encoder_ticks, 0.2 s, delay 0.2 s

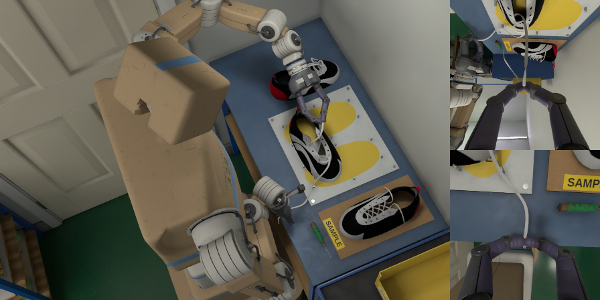R joints 15 13 -84 105 58 -95 115, 238 -85 29, 21 0 -98, 1 -100 0, 0, tips 0 -7 130, 0 5 131. L joints 59 41 -76 87 -38 24 -42, 420 75 218, 5 -89 -46, 100 7 -4, 0, tips 0 6 147, 0 -6 148. Torso joints 619. Base. Camera 51 -580 1660, 5 43 -90, 92 -37 -12
2222,2192,1094,3244,2708,969,3362,0,0,-7,130,0,5,131,2719,2513,1180,3043,1620,2318,1566,0,0,6,147,0,-6,148,619,0,0,2048

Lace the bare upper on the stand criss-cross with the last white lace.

2241,2195,1084,3259,2706,946,3374,0,0,-1,126,0,-5,125,2719,2514,1180,3044,1620,2318,1566,0,0,-18,133,0,28,126,619,0,0,2048
